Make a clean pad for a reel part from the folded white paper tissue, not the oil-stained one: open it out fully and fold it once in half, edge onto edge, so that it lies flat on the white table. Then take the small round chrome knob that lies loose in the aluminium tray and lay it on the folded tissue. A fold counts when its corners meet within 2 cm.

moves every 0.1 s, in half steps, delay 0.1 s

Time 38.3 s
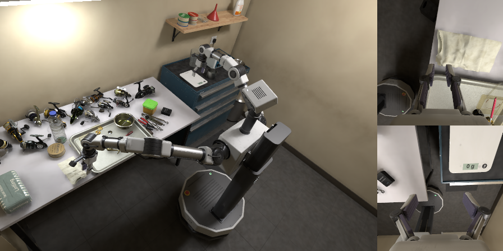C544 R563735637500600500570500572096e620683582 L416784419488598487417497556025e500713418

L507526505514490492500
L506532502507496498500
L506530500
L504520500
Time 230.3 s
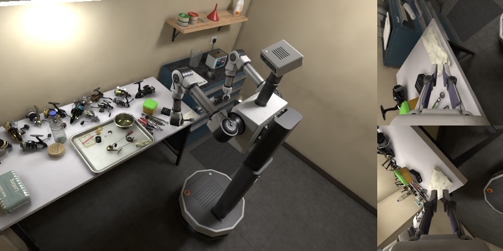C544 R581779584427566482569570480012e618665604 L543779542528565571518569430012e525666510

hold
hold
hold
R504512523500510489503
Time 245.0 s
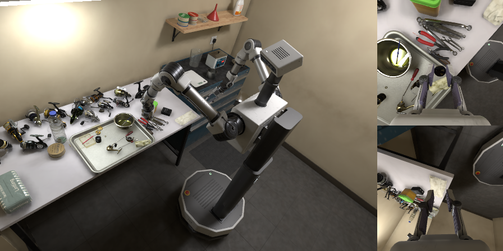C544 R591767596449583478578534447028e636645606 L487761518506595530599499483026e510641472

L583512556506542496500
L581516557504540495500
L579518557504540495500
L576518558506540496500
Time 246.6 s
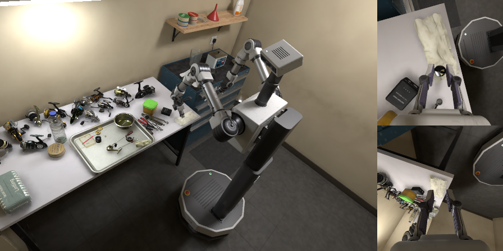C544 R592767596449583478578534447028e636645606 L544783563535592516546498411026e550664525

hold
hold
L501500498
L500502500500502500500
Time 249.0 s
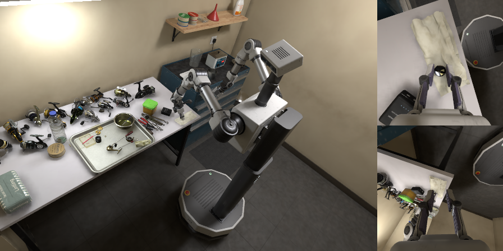C544 R592767596449583478578534447028e636645606 L545791566536592516543499410027e548672526

hold
L501498498
L501496498
L499486497
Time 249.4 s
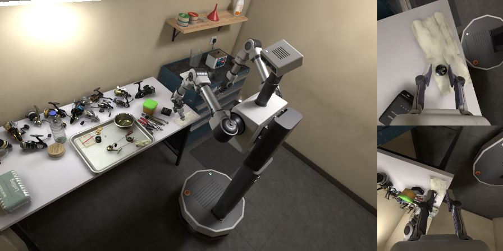C544 R592767596449583478578534447028e636645606 L545791566536592516543499410038e548672526

L496472494
L486448482
L475428466500498500500
L459424452500494500500
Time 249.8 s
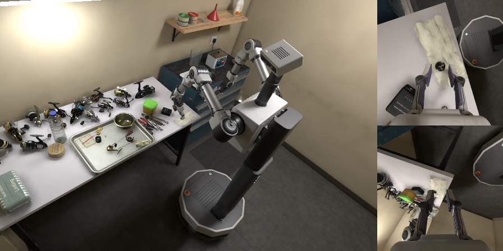C544 R592767596449583478578534447028e636645606 L543784564536592516543499410038e548667525

L451432440500492500500
L446440434498492499500
L445442431498492499500
L446446434498492499500
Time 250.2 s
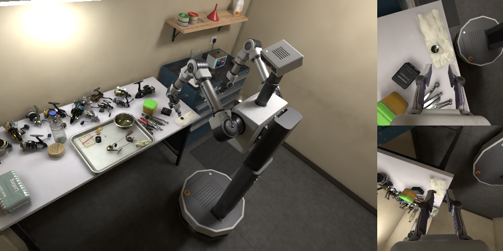C544 R592767596449583478578534447028e636645606 L533771553535592518548499412038e543653518

L452452441500492500500
L470468460
L490486481498498499500
L500498496
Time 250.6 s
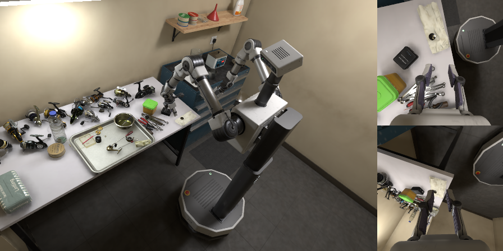C544 R591767596449583478578534447028e636645606 L525763543535592520552499414038e534644507

hold
hold
hold
hold
hold
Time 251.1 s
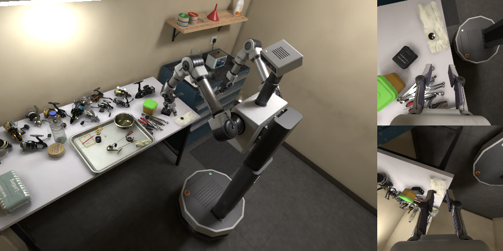C544 R592767596449583478578534447028e636645606 L525763543535592519552498414038e534644507

hold
hold
hold
hold
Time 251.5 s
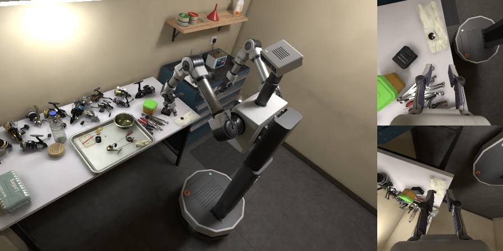C544 R592767596449583478578534447028e636645606 L525763543535592519552498414038e534644507

hold
hold
hold
hold
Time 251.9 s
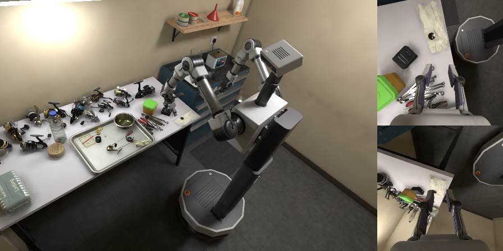C544 R592767596449583478578534447028e636645606 L525763543535592519552498414038e534644507

done
